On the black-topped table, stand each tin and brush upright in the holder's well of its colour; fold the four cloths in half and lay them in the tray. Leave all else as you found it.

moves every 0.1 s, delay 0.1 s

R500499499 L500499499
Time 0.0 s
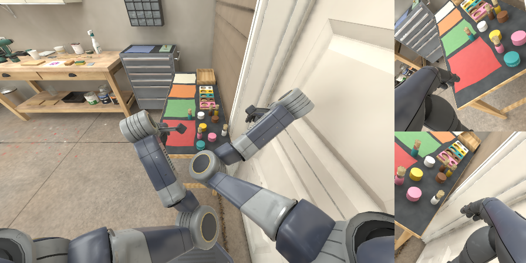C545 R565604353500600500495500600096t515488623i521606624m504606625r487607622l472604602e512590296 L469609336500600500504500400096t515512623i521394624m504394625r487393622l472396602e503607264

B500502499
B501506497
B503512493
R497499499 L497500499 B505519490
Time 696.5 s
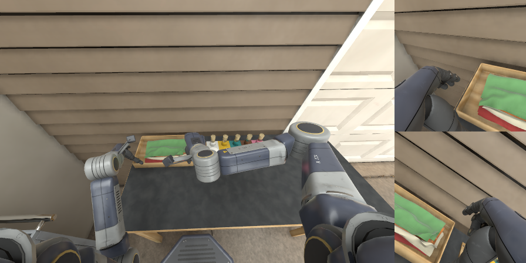C545 R493616335481593532487465593072t515488623i515605624m506544575r490541566l479539560e583574311 L428630336524590536574506433096t515512623i521394624m504394625r488393622l472395602e449636240

R511492484502500501500 L505485484503503501500
R511493485502500500500 L505485484503503502500
R510493485502500500500e504497498 L504485485503503502500
R510493485502500500500e504494499 L504486485503503501500
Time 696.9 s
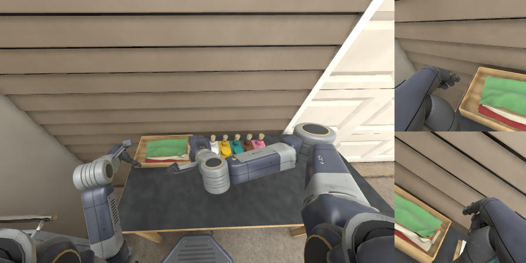C545 R498613329480592535487462592072t515488623i515605624m506544575r490541566l479539560e586574310 L431623329524589539571511430096t515512623i521394624m504394625r488393622l472395602e451636236

R510492485503500500500e504496499 L505486485503503501500
R509493486 L504487486503503501500
R508494488501500500500 L504489488503502501500
R507495491501500500500 L503491490
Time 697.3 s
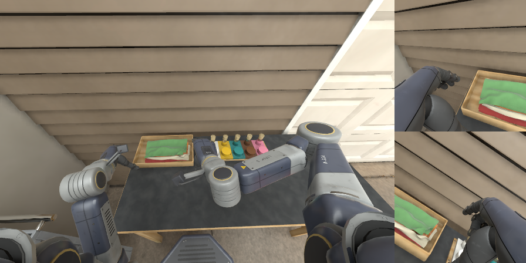C545 R502610323480590538487459590072t515488623i515605624m506544575r490541566l479539560e588573309 L432617324524588542568516428096t515512623i521394624m504394625r488393622l472395602e452636233

R505496493501500500500 L503493492501502500500
R502498495501500500500 L502496496
hold
L500499499
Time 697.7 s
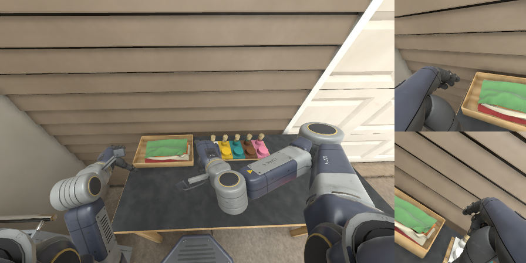C545 R504608320480590539487458590072t515488623i515605624m506544575r490541566l479539560e589573309 L434614321525587543566518427096t515512623i521394624m504394625r488393622l472395602e453635232

R500499499
hold
hold
hold
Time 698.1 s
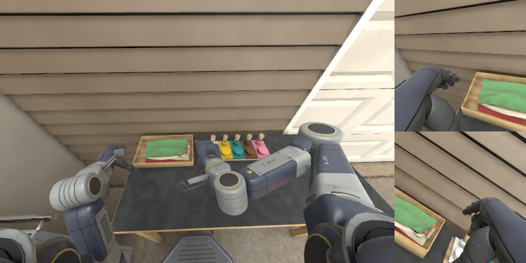C545 R504608320480590539487458590072t515488623i515605624m506544575r490541566l479539560e589573309 L434614321525587543566518427096t515512623i521394624m504394625r488393622l472395602e453635232

hold
hold
R500500499
hold
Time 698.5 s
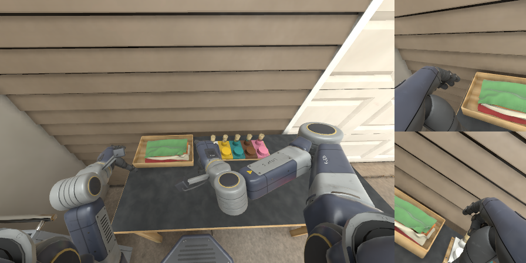C545 R504608320480590539487458590072t515488623i515605624m506544575r490541566l479539560e589573309 L434614321525587543566518427096t515512623i521394624m504394625r488393622l472395602e453635232

hold
hold
hold
hold
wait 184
done
